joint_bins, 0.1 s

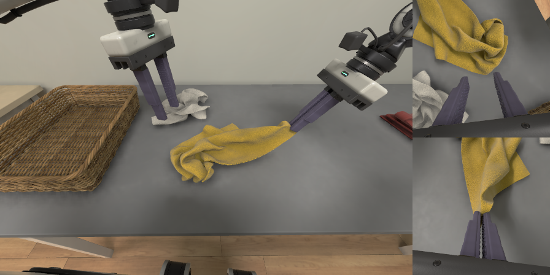R joints 108 53 -97 88 -58 84 -58, 493 -213 891, -3 42 -91, 100 6 0, 5. L joints 115 36 -89 93 -64 98 -47, 449 134 957, -1 -13 -99, -95 30 -3, 46. Torso joints 200. Base. Head 6 46. Camera 150 8 1170, 69 7 -72, 10 -100 0

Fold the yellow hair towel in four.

127 122 129 123 129 129 125 13 128 128 128 127 128 128 128 91 128 128 128 124 128 128
